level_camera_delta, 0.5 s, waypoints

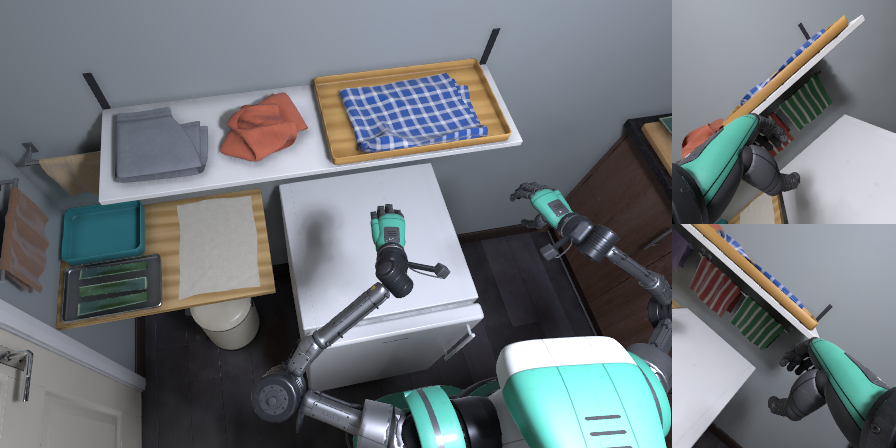R 505 998 582, -17 91 39, -37 -42 83, 50, tips 15 15 124, 21 79 126, 4 80 126, -13 80 122, -28 82 109. L 172 998 515, 2 91 42, -3 42 -91, 50, tips 15 -14 125, 21 -79 126, 4 -79 125, -13 -80 122, -27 -82 109. Base. Camera 1360, 4 88 47, 100 -4 0

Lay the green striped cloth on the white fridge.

R500624500499500500499t500500500i500500500m500500500r500500500l500500500 L500623501500500500501t500500500i500500500m500500500r500500500l500500500 B500500500
